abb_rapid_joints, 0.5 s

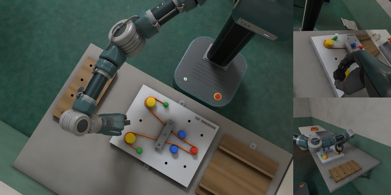R joints 65 32 -44 47 86 -113 -111, 588 -254 105, 0 -1 -100, -55 83 -1, 28, tips 15 25 124, 24 68 125, 6 68 125, -10 43 56, -22 42 51. Torso joints 692. Base. Camera 622 -97 1184, -16 -9 -98, -50 87 0
MoveAbsJ [64.7,31.9,-43.5,47.0,86.2,-112.6,-110.7], vmax, fine, tool0;
g_MoveTo 28.1;
Set_thumb [15.3,25.1,124.1];
Set_index [23.7,68.2,125.3];
Set_middle [6.4,68.3,124.9];
Set_ring [-9.7,42.6,56.0];
Set_little [-21.8,42.0,50.7];
Set_torso [691.8];
Set_base [0.0,0.0,0.0];

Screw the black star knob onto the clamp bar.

MoveAbsJ [71.4,29.7,-64.5,49.3,97.5,-113.5,-123.3], vmax, fine, tool0;
g_MoveTo 13.2;
Set_thumb [17.0,41.0,120.1];
Set_index [22.6,60.0,123.2];
Set_middle [6.2,61.3,122.7];
Set_ring [-9.8,42.8,55.9];
Set_little [-21.2,41.9,50.9];
